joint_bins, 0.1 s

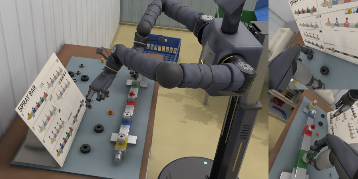R joints 93 63 -96 131 83 -50 10, 414 -136 122, 0 0 -100, 50 87 0, 7, tips 15 35 124, 24 56 125, 6 57 125, -10 43 56, -22 41 51. L joints 106 20 -108 89 70 -89 110, 611 108 153, 0 0 -100, -76 -64 0, 92, tips 15 7 124, 24 -100 125, 6 -100 125, -10 -40 66, -21 -39 60. Torso joints 688. Camera 665 1330 1063, -14 -81 -57, -99 13 5

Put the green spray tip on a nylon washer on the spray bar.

126 128 127 128 126 129 128 0 128 128 128 128 128 128 128 128 128 128 128 128 128 128 128 128 128 128 128 128 128 128 245 128 128 128 128 128 128 128 128 128 128 128 128 128 128 128 128
